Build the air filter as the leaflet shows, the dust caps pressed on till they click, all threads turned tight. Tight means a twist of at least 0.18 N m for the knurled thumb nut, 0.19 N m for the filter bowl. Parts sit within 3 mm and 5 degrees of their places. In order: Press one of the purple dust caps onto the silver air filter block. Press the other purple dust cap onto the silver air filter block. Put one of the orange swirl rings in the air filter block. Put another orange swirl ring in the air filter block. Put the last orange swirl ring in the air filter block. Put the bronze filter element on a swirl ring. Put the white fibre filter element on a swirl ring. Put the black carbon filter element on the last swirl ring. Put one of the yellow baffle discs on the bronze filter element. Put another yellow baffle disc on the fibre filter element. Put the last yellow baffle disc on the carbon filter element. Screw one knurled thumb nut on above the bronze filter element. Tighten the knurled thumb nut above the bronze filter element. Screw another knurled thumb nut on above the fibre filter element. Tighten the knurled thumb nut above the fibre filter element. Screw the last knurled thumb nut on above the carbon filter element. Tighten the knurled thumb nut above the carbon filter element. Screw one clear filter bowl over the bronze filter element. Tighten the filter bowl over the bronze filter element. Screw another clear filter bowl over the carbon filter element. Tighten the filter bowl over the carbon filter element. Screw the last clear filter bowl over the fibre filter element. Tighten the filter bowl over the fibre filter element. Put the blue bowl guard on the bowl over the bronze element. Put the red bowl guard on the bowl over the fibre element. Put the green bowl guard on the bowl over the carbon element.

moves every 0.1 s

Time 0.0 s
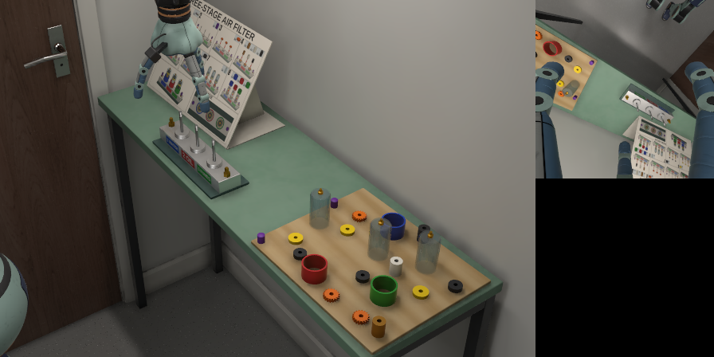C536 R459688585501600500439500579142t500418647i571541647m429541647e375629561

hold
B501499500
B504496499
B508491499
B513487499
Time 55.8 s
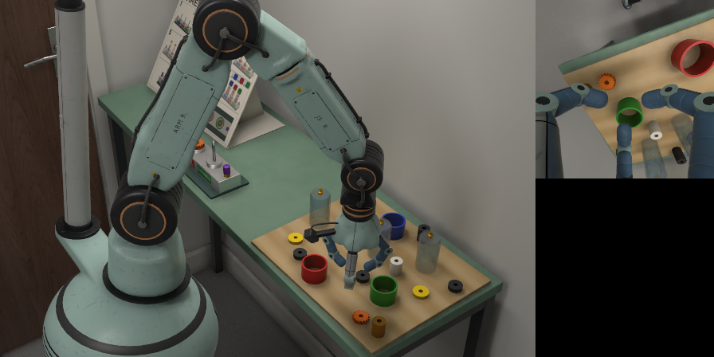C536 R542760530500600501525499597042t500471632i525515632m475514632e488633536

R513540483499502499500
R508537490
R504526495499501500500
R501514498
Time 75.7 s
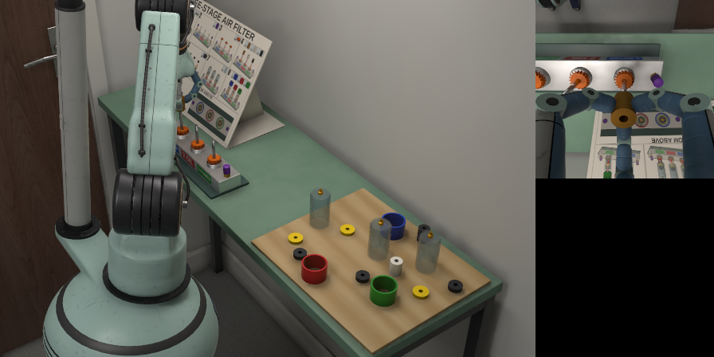C536 R445753679500600500493500600020t500481631i515508632m485508632e452654600

R500506500
R500503500
hold
hold
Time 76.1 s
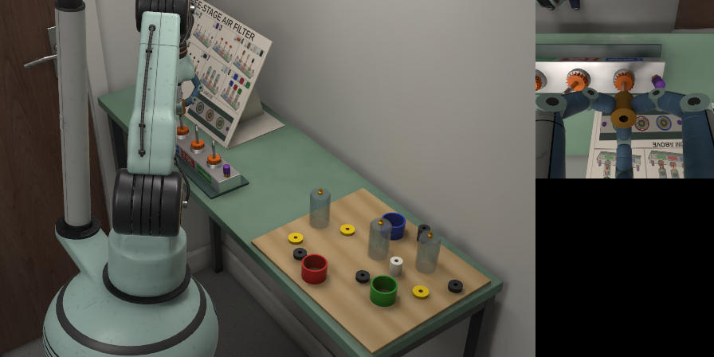C536 R445755679500600500493500600020t500481631i515508632m485508632e452655601

hold
R500503500
R500507500
R500514500
R500519500
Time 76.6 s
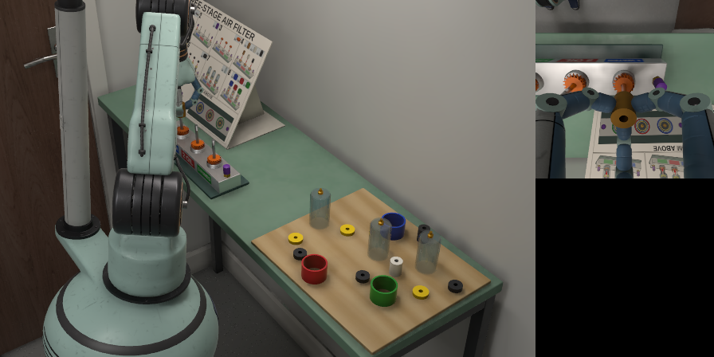C536 R445758679500600500493500600020t500481631i515508632m485508632e452656602

R500521500
R500519500
R500515500
R500508500
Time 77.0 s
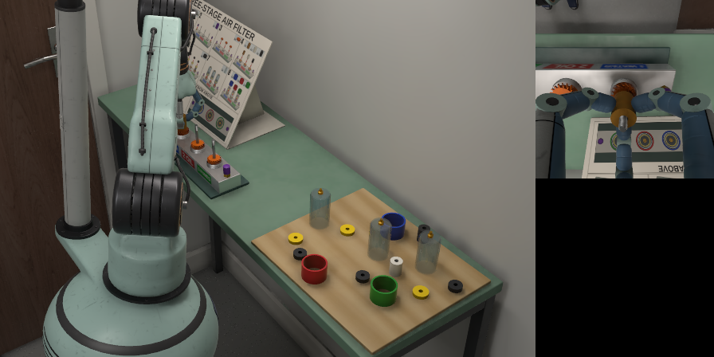C536 R445766679500600500493500600020t500481631i515508632m485508632e452659605

R500503500
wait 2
Rt500502499i496498498m504497498
Rt500499500i499500500m501500500
Rt500498500i502501500m498501500
Rt500496500i504502500m497502500
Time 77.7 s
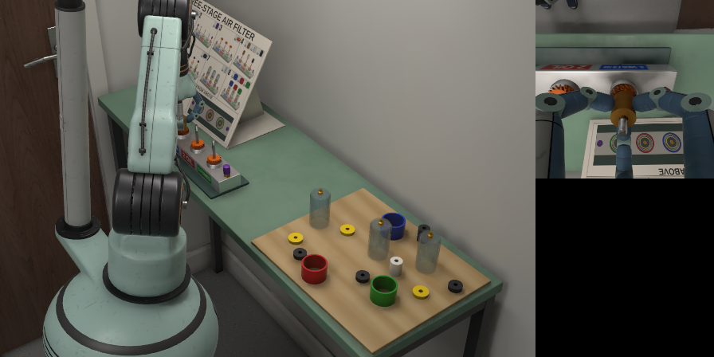C536 R445767679500600500493500600023t500479632i517509632m483508632e452659605

Rt500495501i506504500m494504500
Rm495504500
Rt500499500m497503500
Ri501501500
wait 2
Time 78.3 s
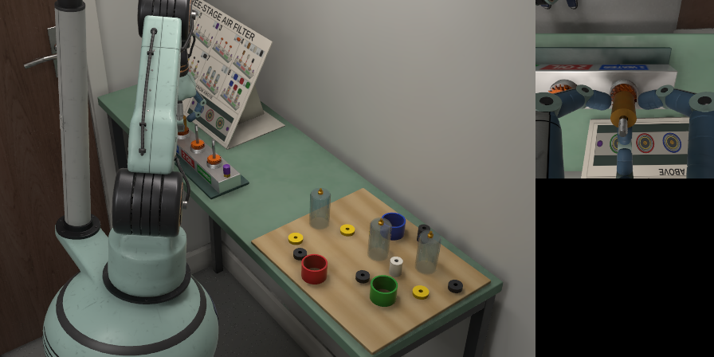C536 R445767679500600500493500600034t500475632i522512632m478512632e452659605

R500496500
R500489500t500500501
R501479499
R503469496
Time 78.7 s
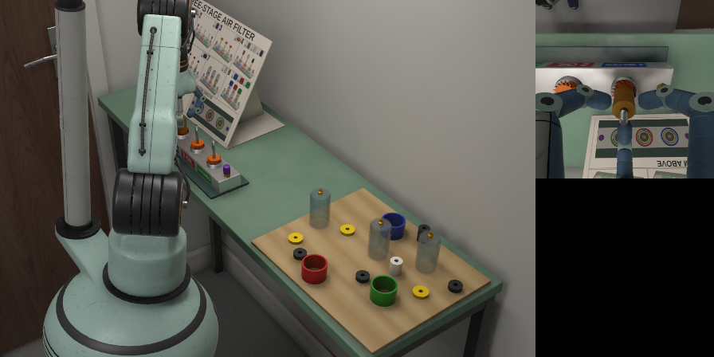C536 R445763679500600500493500600034t500475633i522512632m478513632e452657603

R511468488500499500500
R522473478500498500500
R531482469
R537489463499498500500
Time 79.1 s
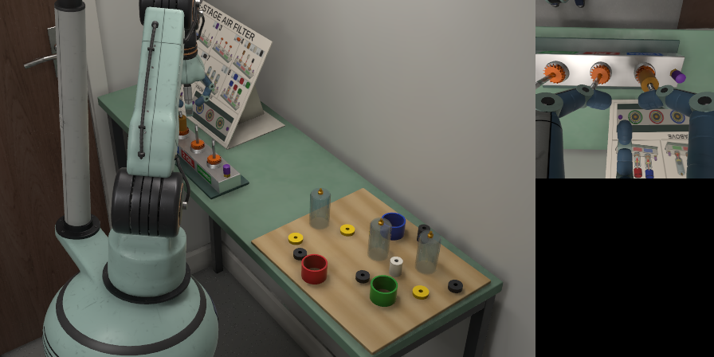C536 R454751670500600501491499600034t500475633i522512632m478513632e456647593

R538495461499497500500
R539498460
R539499461499498500500
R539500461499497500500
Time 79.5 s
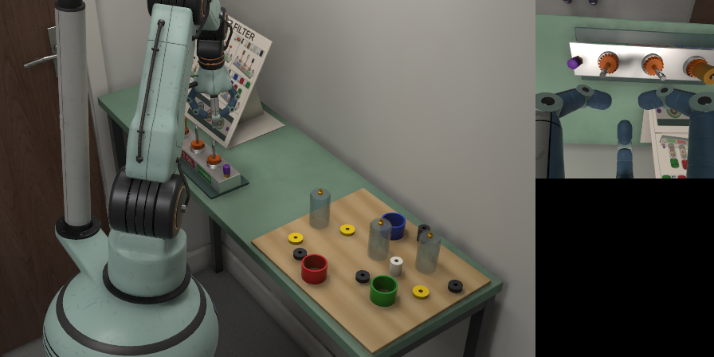C536 R470750653499600501487499599034t500475633i522512632m478513632e463639581

R540500460499497500500
R539500461500497499500
R539500460500497499500
R539500460499497500500
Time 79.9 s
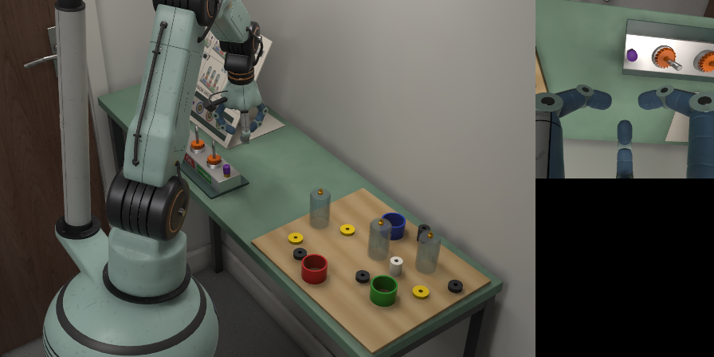C536 R486750638500600501483499599034t500475633i522512632m478513632e468634569

R540500461499497500500
R539500461499497499500
R539500460499497499500
R539499461499497499500
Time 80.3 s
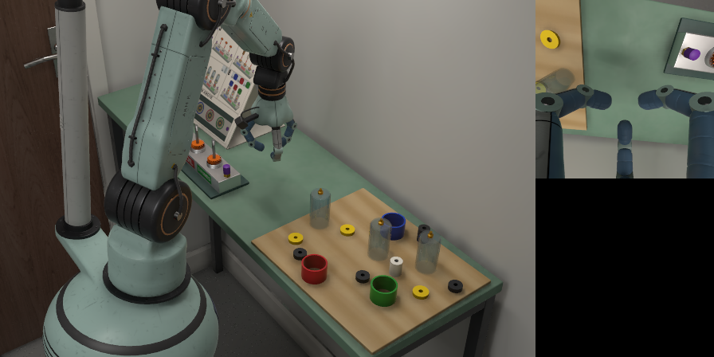C536 R505750618499600501478499598034t500475633i522512632m478513632e471631561

R540500461500497500500
R539500461500497500500
R540500461499497499500
R540500461499496499500
